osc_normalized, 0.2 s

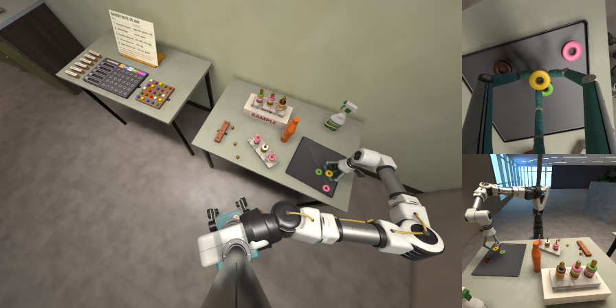R 181 -709 58, 0 0 -100, 6 100 0, 39, tips 0 -25 199, 23 14 199, -23 13 199. Base. Camera 125 -29 1039, 35 -10 -93, -29 -96 -1

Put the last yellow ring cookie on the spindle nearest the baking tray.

[0.150, 0.233, 0.093, -0.002, -0.002, 0.085, 0.72, 0.000, 0.000, 0.000, 0.000, 0.000, 0.000, 0.000, 0.000, 0.000, 0.000, 0.000, 0.000]
